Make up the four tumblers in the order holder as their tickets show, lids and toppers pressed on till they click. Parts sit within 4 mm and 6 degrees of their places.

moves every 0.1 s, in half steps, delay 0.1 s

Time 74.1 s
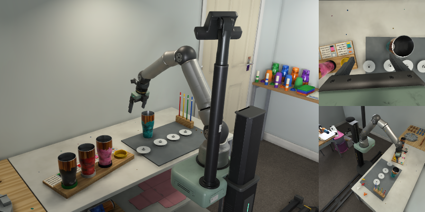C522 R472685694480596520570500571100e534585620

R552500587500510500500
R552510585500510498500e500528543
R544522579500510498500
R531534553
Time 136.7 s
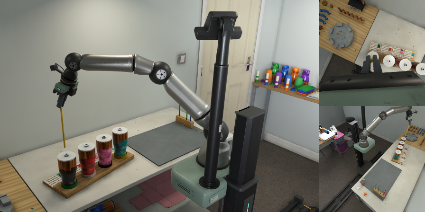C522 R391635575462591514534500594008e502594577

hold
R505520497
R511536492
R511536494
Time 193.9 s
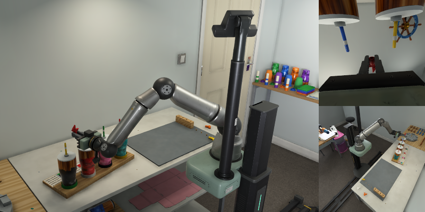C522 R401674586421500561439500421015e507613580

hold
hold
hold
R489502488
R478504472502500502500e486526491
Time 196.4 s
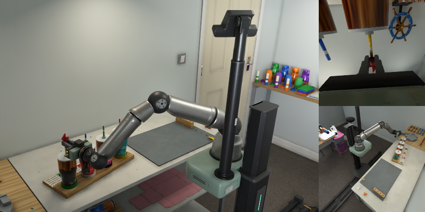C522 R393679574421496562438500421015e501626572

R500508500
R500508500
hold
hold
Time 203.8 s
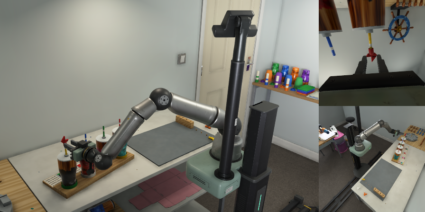C522 R398673571421500561439500421028e505618573

R512394510498502500500
R530408527492512500500
R548428543485522497500
R566470556481530496500e528454529
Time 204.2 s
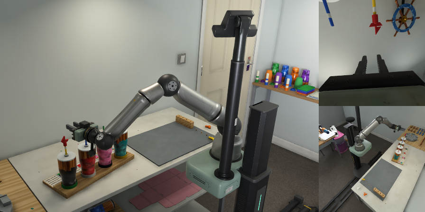C522 R403655575425503566434497425028e512607575

R581510569479534496500e520466531
R587530576476536495500e520472531
R590530574476538495500e522474530
R590530572476538495500e520474531
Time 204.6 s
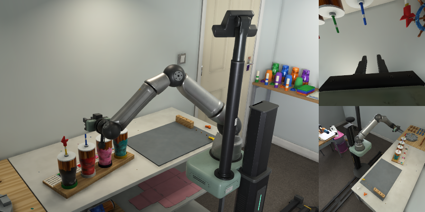C522 R421656589444518581417489445028e518598582

R590532572476538495500
R590532572476538495500
R590532572477536497500
R590532572477536497500
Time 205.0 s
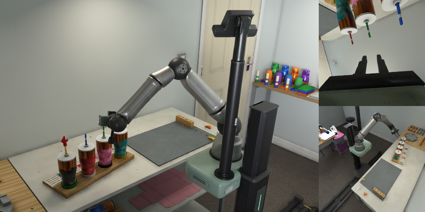C522 R443664607471537589404484475028e525590591

R590530570476538495500
R589530568476538495500
R589530568476536495500
R591530567476536495500
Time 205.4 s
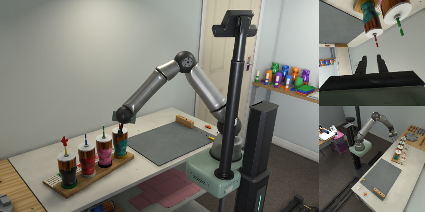C522 R461669620494551586401486501028e530586596

R591528565476538495500
R588528564476538495500e535484542
R588528564476536495500e535486542
R588528562476536495500e534486538
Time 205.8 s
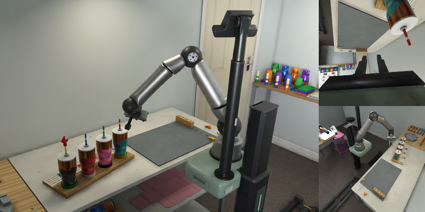C522 R481676635519565574405492531028e538581605

R581524555479532496500
R550516535485520497500
hold
hold
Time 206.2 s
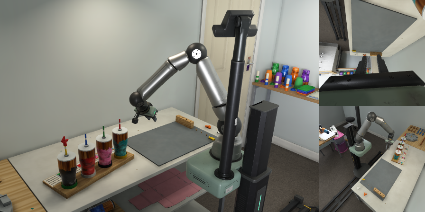C522 R495680644533573559413500549028e544579611

hold
R537512529498516509500
R570522555494530520500
R585526567492536522500
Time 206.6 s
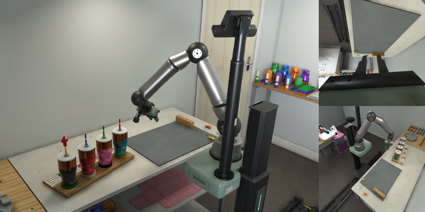C522 R502683650534577554419495558028e549577613

R582526563492536522500
R578526564492536522500
R580524563492536522500
R580526563492534522500
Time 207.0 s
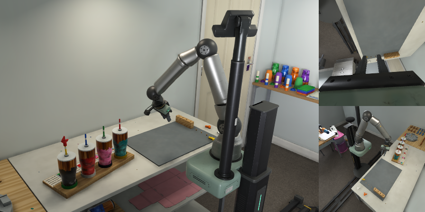C522 R518688663534584541437488577028e557574615

R580526563492534522500
R578526564492536522500
R578524564492536522500
R578524564492534522500
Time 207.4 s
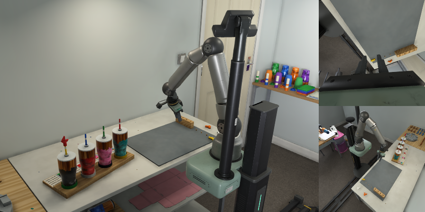C522 R538694679527593525466485593028e567573621

R578524564492534522500
R576526564492534522500
R576526564492536522500
R577524566492536522500
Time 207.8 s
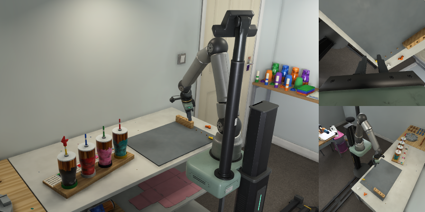C522 R555700693516598513495487599028e574576631

R577522566492534522500
R576524564492534522500
R572528563492534522500
R560548555494532520500
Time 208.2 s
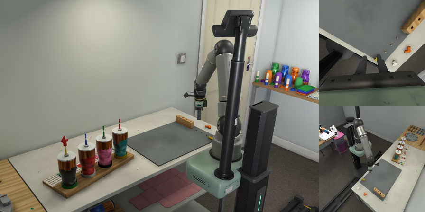C522 R570705706503600505520494598028e582580640

R547572541495526515500
R530592527498514509500
R517600515
R505584505500500500500
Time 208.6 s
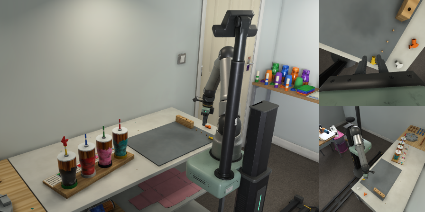C522 R580724714494600502535500594028e592594659

R500558500
R500528498
R500508500
R500500500
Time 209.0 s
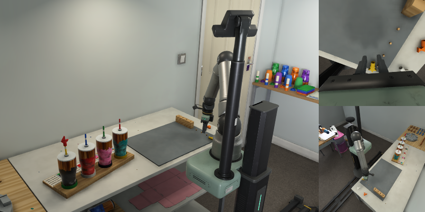C522 R580732714494600502535500594028e592599663

hold
R502500500500502500500
R511504496502508502500
R523508491503514505500
R531514490504518507500
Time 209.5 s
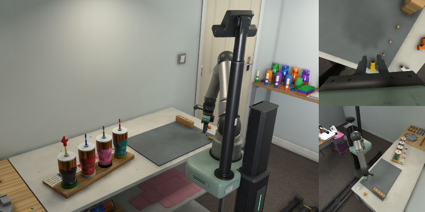C522 R582733713493600504541500591028e595598663

R531518492504520507500
R523524491501514506500
R517530494500506502500
R509534496
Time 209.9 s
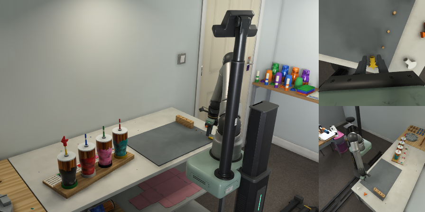C522 R588739711489599506550500587028e601601665

R504530499
R500518500
hold
hold
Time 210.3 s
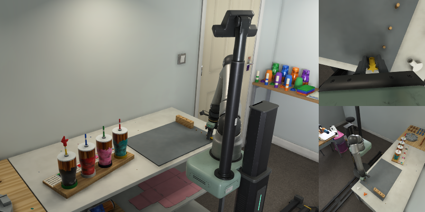C522 R588743711489599506550500587028e601604667

hold
R500500500500500500472
hold
hold
hold
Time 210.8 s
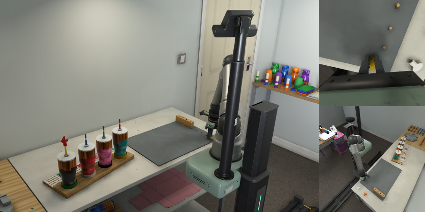C522 R588743711489599506550500587015e601604667

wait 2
R500472498
R493444495
R476428484
R458424472500498498500
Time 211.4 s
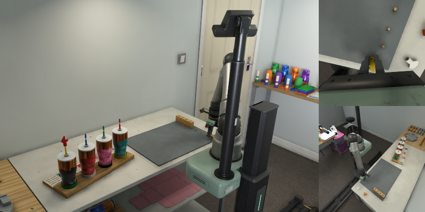C522 R587735710489599507550500587015e599596661

R451436467502486491500
R451452467505472483500
R450464465503462477500
R448468464505460473500
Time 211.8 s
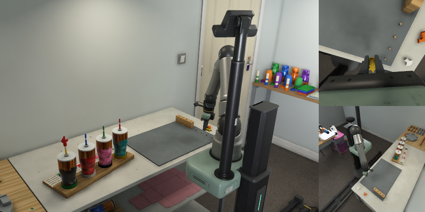C522 R576722703497600508536493593015e585586650

R441470461507458472500
R434472456507458472500
R429472451507458472500
R423472450505458473500
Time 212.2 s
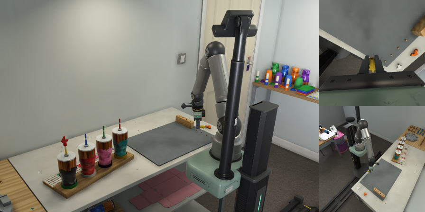C522 R564716695513598513507486599015e570582641

R419472451505458473500
R418474449507458474500
R418472449507458474500
R419472451507460472500
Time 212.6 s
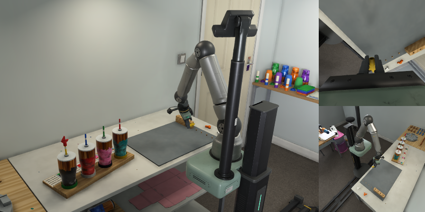C522 R545709683528592526467483593015e553579624

R419474451507460472500
R418474449505458474500
R418472449505458474500
R417472452507458474500
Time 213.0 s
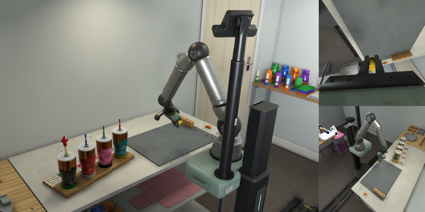C522 R529703673535585539440488579015e547579617

R415472452507458474500
R413472452510458478500
R411472453518460488500
R411472453524460499500
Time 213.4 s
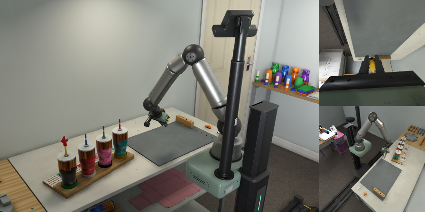C522 R507696661534574558415498552015e539581606

R409470453527458505500
R407470454528458507500
R407468452527458505500
R406468450527458505500
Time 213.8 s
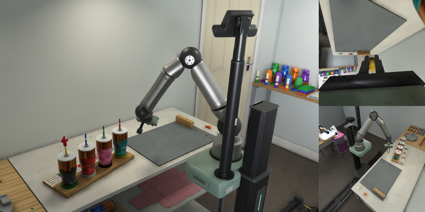C522 R487689651510560579403487521015e535582596

R406470450527458505500
R406470448527458505500
R406468448527456505500
R408468447527456505500
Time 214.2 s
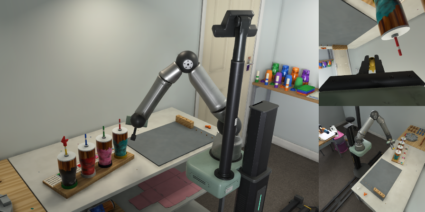C522 R468683641484545588402484491015e532585590

R407468445526458505500
R409470445526458505500
R416474448527458505500
R421478451527458505500
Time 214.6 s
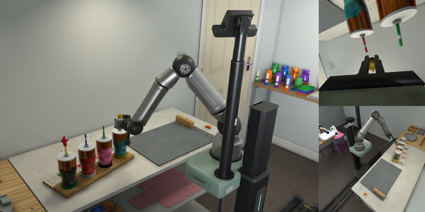C522 R445676627451523584413487453015e526589583

R428480455527456505500
R434484458526458505500
R436494456521466504500
R436502458517476503500
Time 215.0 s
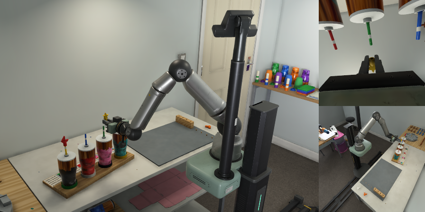C522 R431672618429508570430495429015e523592581

R451516469509486502500
R469524480
R485518489
hold
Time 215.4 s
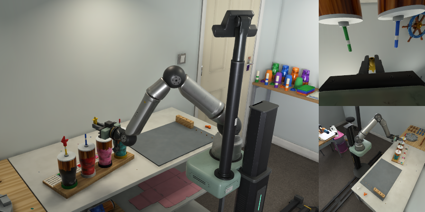C522 R420675610421501561439500421015e517600578

hold
R500500502
hold
hold
R500500502
